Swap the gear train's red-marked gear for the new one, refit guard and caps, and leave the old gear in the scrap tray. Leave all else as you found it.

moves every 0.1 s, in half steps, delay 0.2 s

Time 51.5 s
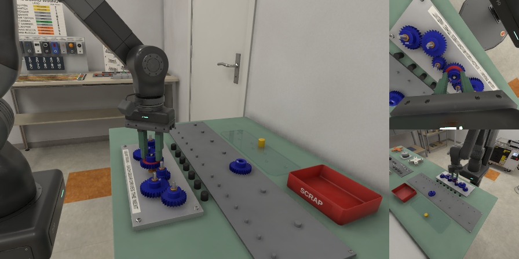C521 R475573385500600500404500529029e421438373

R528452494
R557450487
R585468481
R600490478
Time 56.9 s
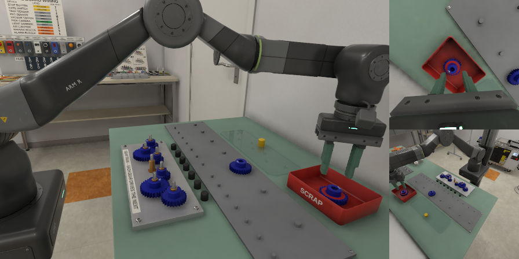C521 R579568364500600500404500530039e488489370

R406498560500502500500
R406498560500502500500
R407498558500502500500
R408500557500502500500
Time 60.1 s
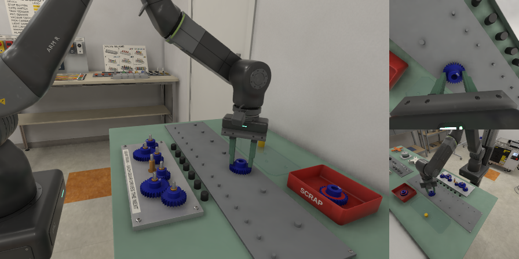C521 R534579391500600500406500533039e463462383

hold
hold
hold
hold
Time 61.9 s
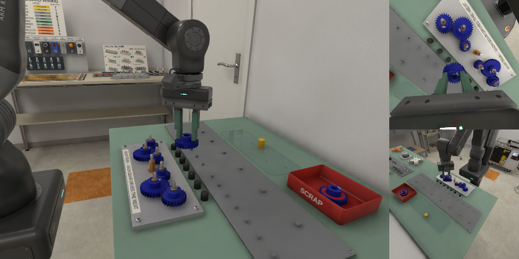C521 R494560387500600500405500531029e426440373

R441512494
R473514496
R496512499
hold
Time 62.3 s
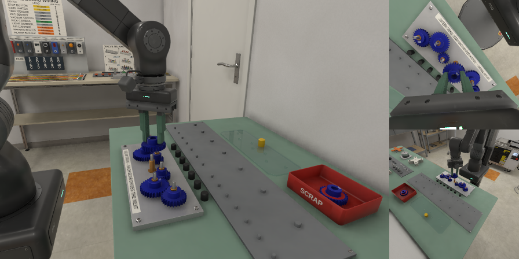C521 R476561385501600500405501530029e413436369

hold
hold
R499518502
R499536502500498500500
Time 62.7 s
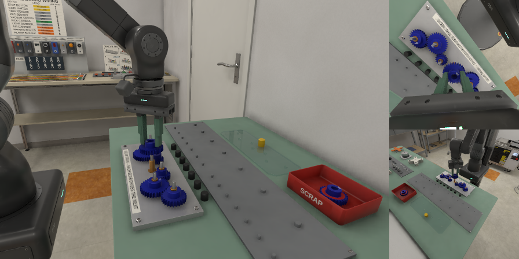C521 R475563385500600500405500530029e414436369

R500536500
R500526500
R500524500
R500524500
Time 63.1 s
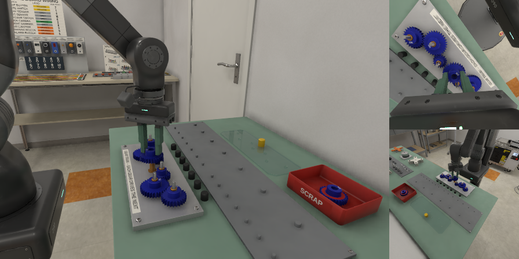C521 R475569385500600500404500529029e419438372

R500524500
R500522500
R500520500
R500514500
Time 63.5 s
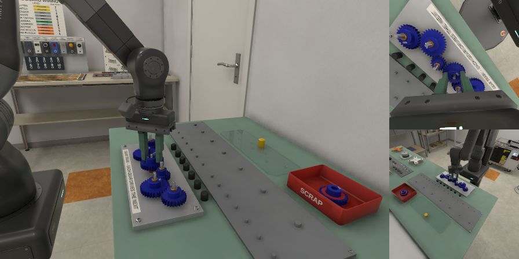C521 R475574385500600500404500529029e424439375

R500508500
hold
hold
R500500500
hold
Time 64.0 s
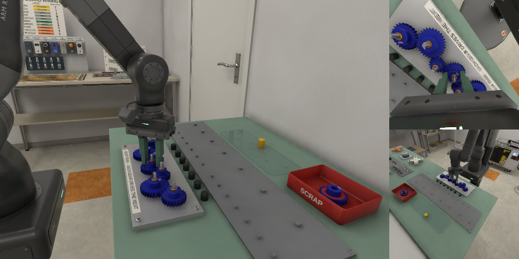C521 R475577385500600500404500529029e427440376

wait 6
R500500500500500500510
R500500500500500500509
hold
hold
R498496499
R497480500
R505464504500504500494
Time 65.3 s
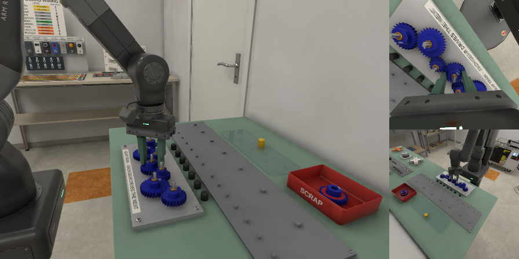C521 R476577385500600500404500529038e427440376

R532452518500514500500
R561452533500522500500
R580470544500528500500
R589490549500528500500
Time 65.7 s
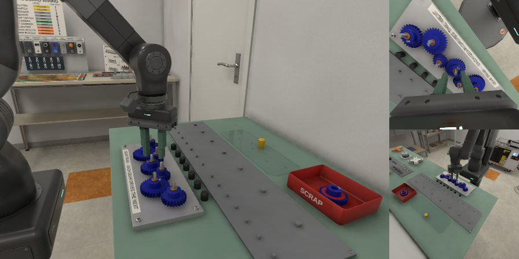C521 R478570387500600500406500534032e423439374

R595498551500528500500
R595500551501528498500
R594500550501528498500
R594498550501528498500
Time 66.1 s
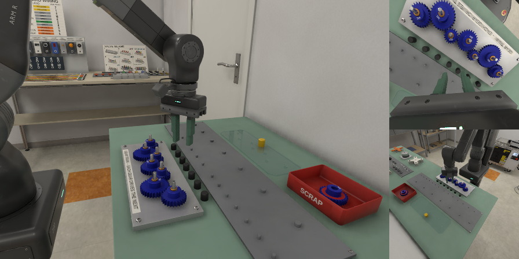C521 R497566397500600500415500552032e433443380

R594498550500528500500
R592498551500528500500
R592500551501528498500
R591498550501528498500
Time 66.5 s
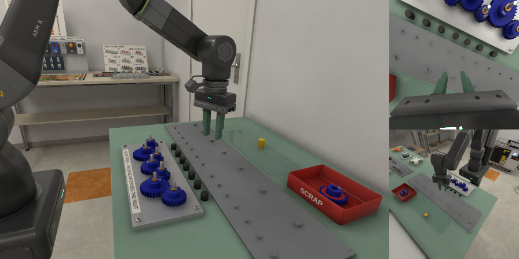C521 R518566409499600500428500569032e447452388

R592498548501530498500
R594500550501528498500
R594504550501528498500
R588510547501528498500
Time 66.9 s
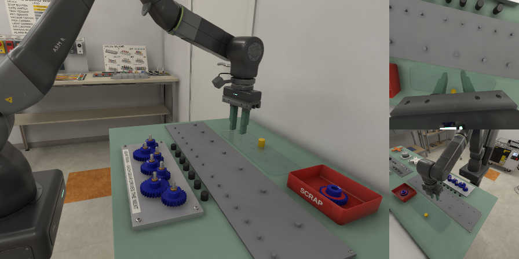C521 R536566419499600500442500582032e460464395

R568526537501524498500
R547538525500520497500
R524532512
R506518505
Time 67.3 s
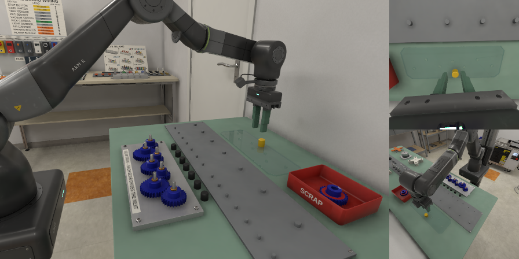C521 R555568430500600500461500592032e473482402

R498506499
R498500499500500500500
R498498499
hold
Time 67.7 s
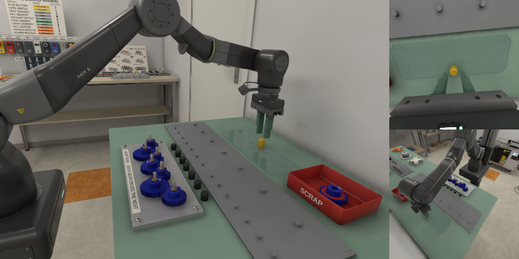C521 R560574432500600500467500594032e476487404

R498504499
R498526499
R498546499
R498538499
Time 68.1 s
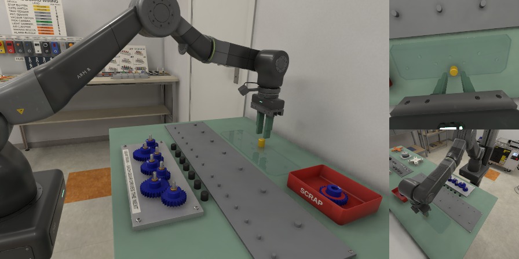C521 R560575432500600500467500594032e476487404

R498518499
hold
hold
R498498499500500500468
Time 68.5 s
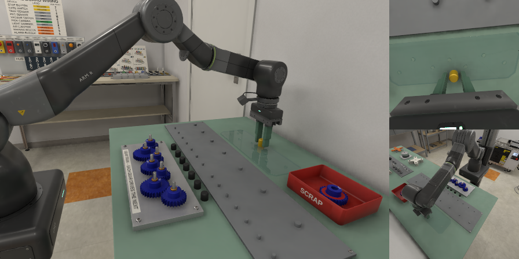C521 R560582432500600500467500594032e477490405

hold
hold
hold
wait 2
R498494499
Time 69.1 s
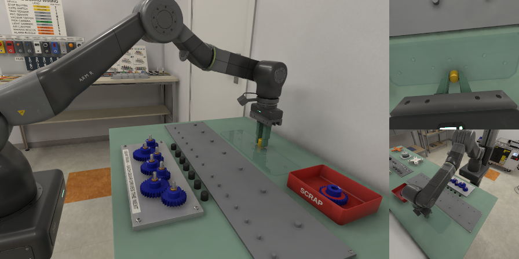C521 R560582432500600499467501594022e477491405

R498480499
R495460496
R485434490
R470418483
R449422471
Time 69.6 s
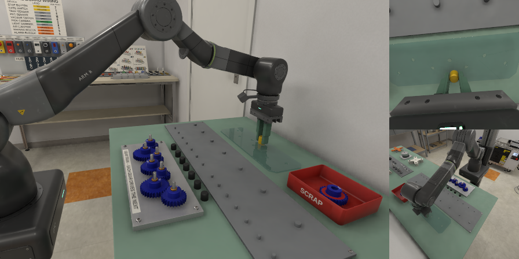C521 R560579432500600500467500594021e476488404

R430440462
R418458455
R411470451
R408482452
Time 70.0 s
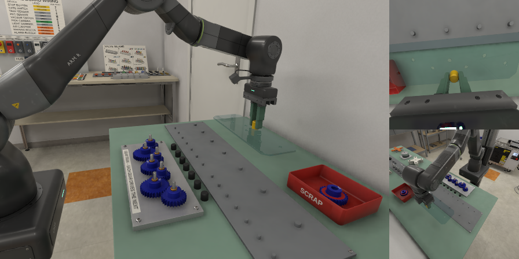C521 R550564426501600500467500594021e467472399

R408488452
R409494450
R409496450
R409498450
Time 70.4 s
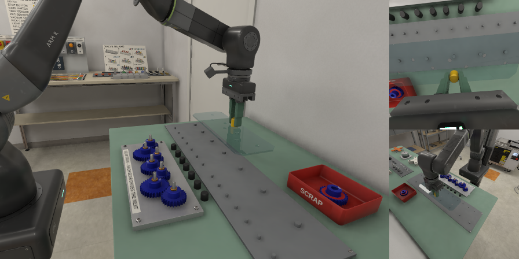C521 R533560417501600500467500594021e452457391

R406496450
R406496450
R408498452
R409498450
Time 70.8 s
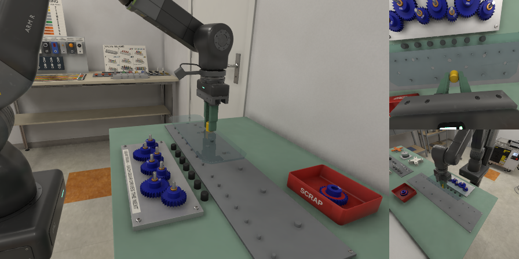C521 R511559405501600500467500594021e438446383

R411500451
R421504457
R438510468
R467512484
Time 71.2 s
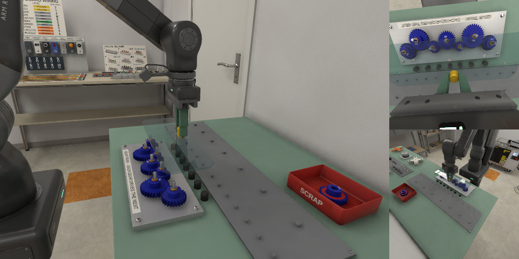C521 R491560394501600500467500594021e424439375

R491510495
R500506500
hold
R498498499
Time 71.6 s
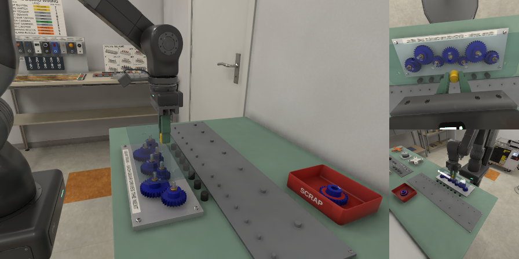C521 R483562390500600500467500595021e420438373

hold
R498500499
R500512500
R501524498
R498524499
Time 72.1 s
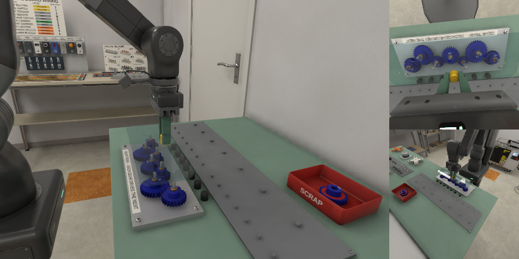C521 R483563390500600500467500594021e421438373

R498518499
R498516499
R498516499
R498514499
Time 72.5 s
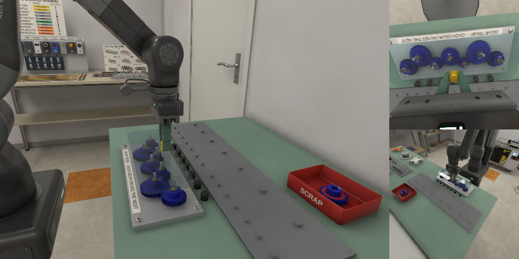C521 R483567390500600500467500595021e424439375

R498510499
R500504500
hold
hold
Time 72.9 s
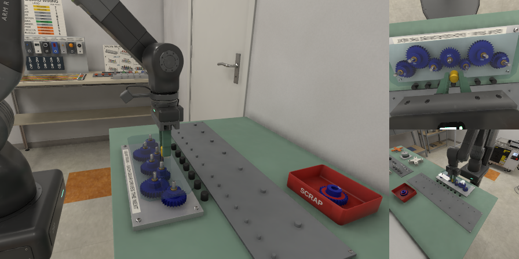C521 R483571389500600500467500594021e427440377

R498500499500500500511
R498502499
hold
hold
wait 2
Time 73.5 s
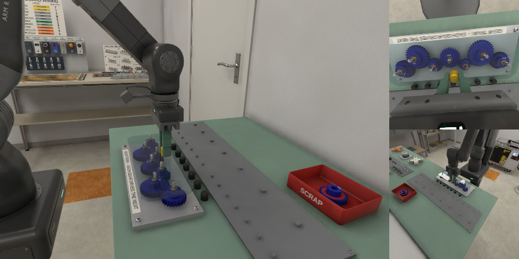C521 R483572389500600500467500594031e427440377

hold
R500484500
R500464500501500498497
R502444494
R511432483
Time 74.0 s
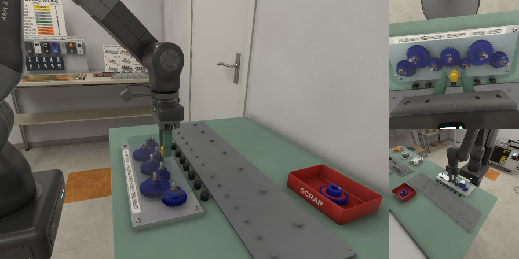C521 R484570390500600500467500594032e427440376

R526446464
R544476445
R554496436
R557502433
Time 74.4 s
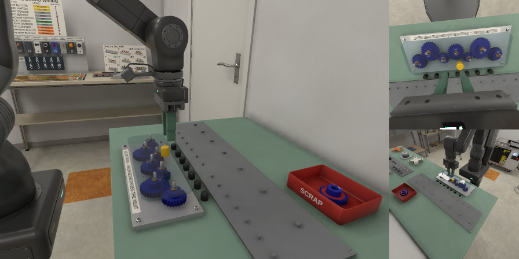C521 R488558384501600500467500594029e419437371

R555508431499500502500
R554518433
R548536441
R539554452
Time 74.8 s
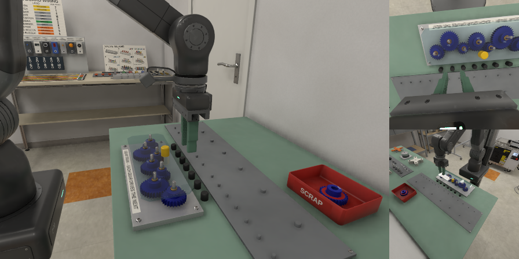C521 R501559370500600501467499594029e429440368

R526564467
R511564483
R502550494
R498528499
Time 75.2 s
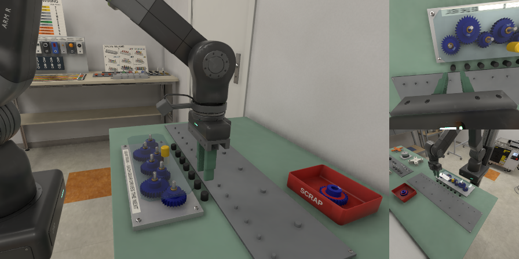C521 R508571361499600500467499594029e443445366

R497512500
R497504500
hold
hold
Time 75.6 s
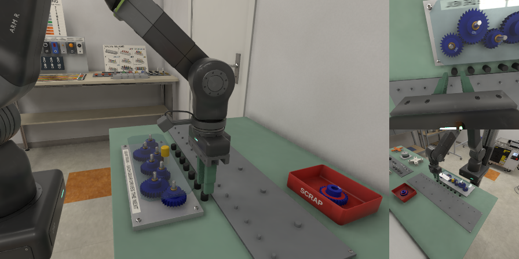C521 R508577360500600500467500594029e448448367

R499502502
R499518502
R497536500
R498530499
R498514499
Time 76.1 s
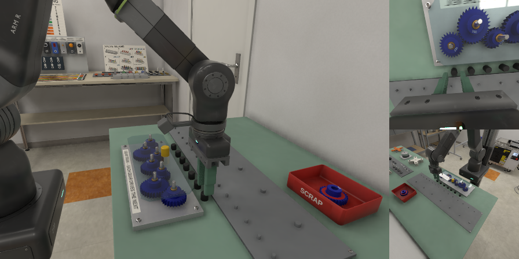C521 R509579360500600500467500594029e450449367

R497504500
R497500500
hold
R500498500500500500471
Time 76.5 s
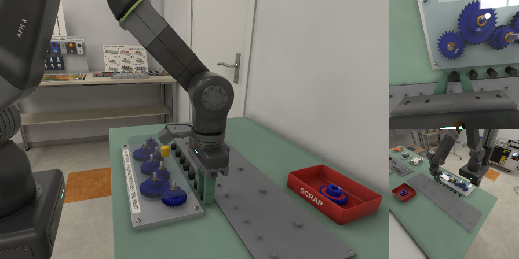C521 R508584360500600500467500595029e453451368

hold
hold
hold
hold
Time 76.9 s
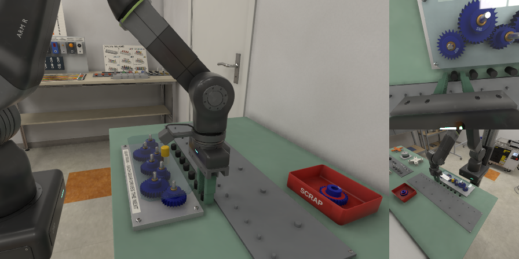C521 R509584360500600500467500595029e453451368

hold
R497496500
R497482500
R496462499
R491436498
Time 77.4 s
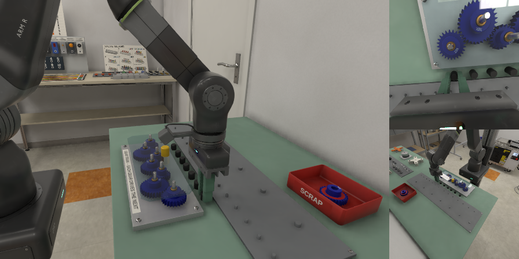C521 R509583360499600500467500595017e453451368

R484418495
R459422487
R435442481500500500500
R428474478
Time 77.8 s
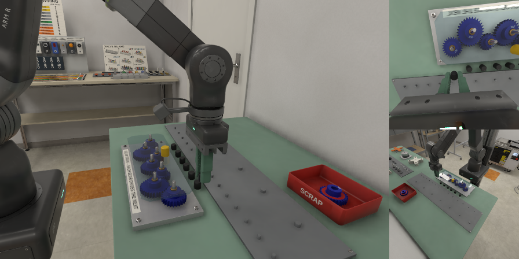C521 R507571360500600500467500595017e443446366

R437502480
R462514487
R485514496
hold
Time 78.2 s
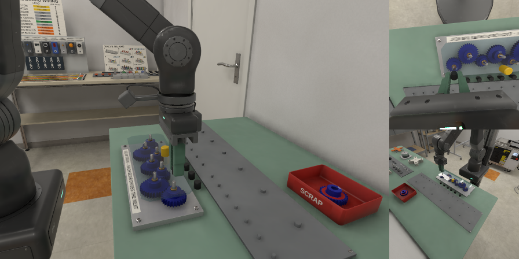C521 R492565355500600500467500595017e429440363

hold
hold
R500506500
R502514501
R502518501
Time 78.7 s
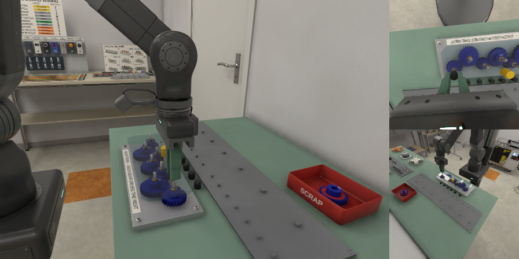C521 R492566355500600500467500594017e429440363

R499520502
R497522500
R498522499
R500508500
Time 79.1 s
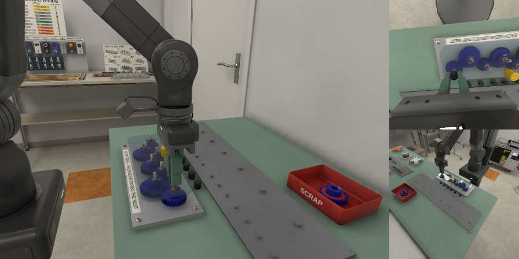C521 R492570355500600500467500595017e432441363

R498500499
hold
hold
R498500499500500500512
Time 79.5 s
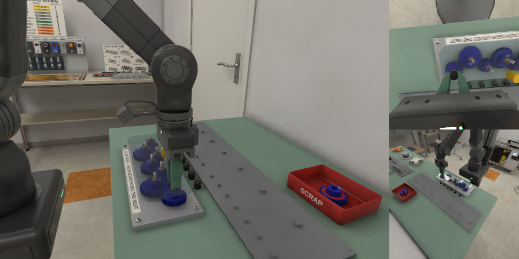C521 R492571355500600500467500594017e434441363

hold
hold
hold
R499494502
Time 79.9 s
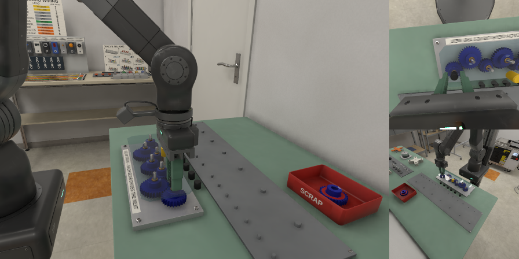C521 R492571355500600500467500595029e434441363

R499476502
R503460505
R522464530
R543480558
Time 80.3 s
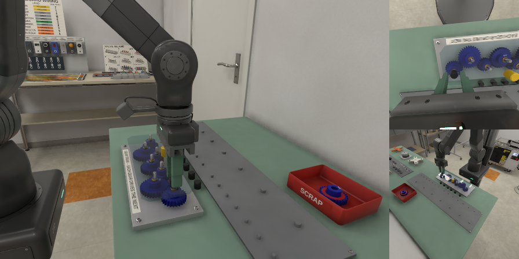C521 R492569355500600500467500595029e432441363

R554506569
R550528566
R533548545
R515556523
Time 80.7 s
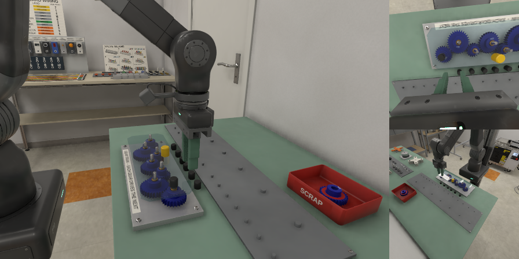C521 R501566367500600500467500594029e434442367

R505544507
R500524500
R498508499
R497502500
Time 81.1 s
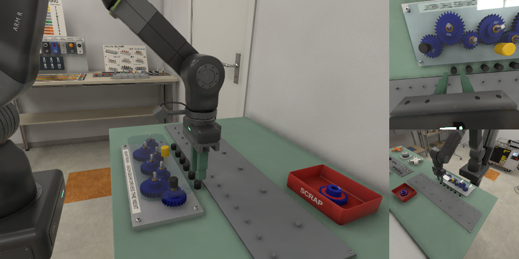C521 R505576371500600500467500594029e444447372

hold
hold
R498518499
R498538499
R498532499
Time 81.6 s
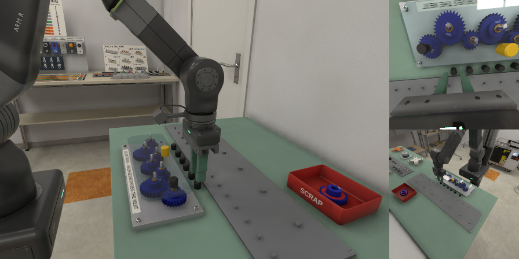C521 R505577372500600500467500595029e445447372

R498516499
hold
hold
R499498502500500500471
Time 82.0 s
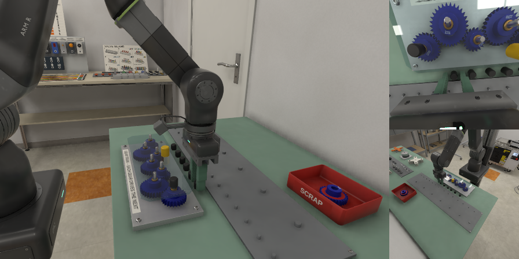C521 R505583371500600500467500595029e450450373

hold
hold
hold
hold
hold
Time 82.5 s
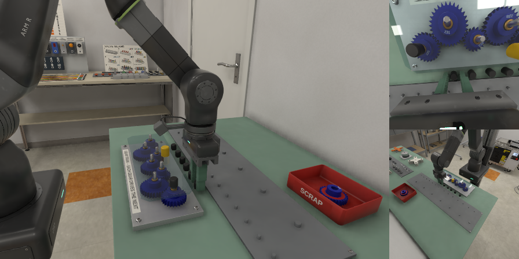C521 R505584371500600500467500595017e450450373

R498496499
R498482499
R496464499
R491440498
R484424495
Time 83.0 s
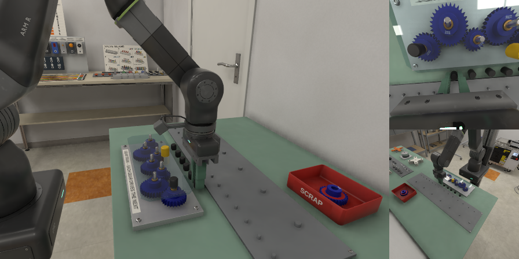C521 R505582371500600500467500594017e449450373

R465426490
R443438482
R425462475
R417486472
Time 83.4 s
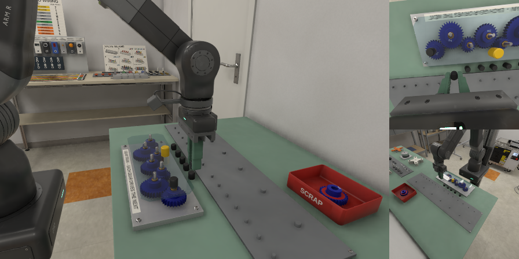C521 R502570371500600500467500594017e436443370

R425504475
R438512481
R465514490
R488512496
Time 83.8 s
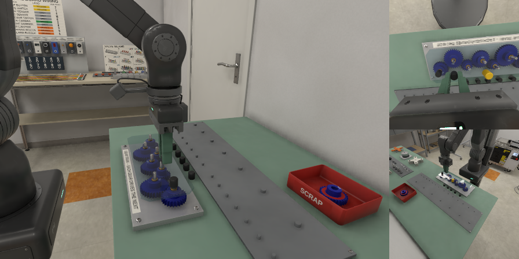C521 R486563365500600500467500595017e421437365

R500508500
hold
hold
hold
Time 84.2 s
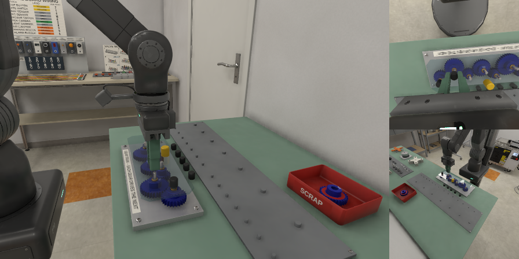C521 R480566363500600500467500595017e420437365

R500506500
R500514500
R500518500
R499520502
R499522502
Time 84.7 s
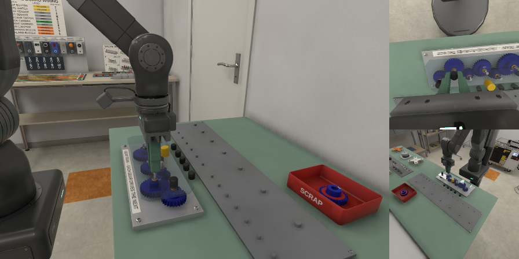C521 R481567363500600500467500594017e422438365

R498522499
R498508499
R498502499
R497500500
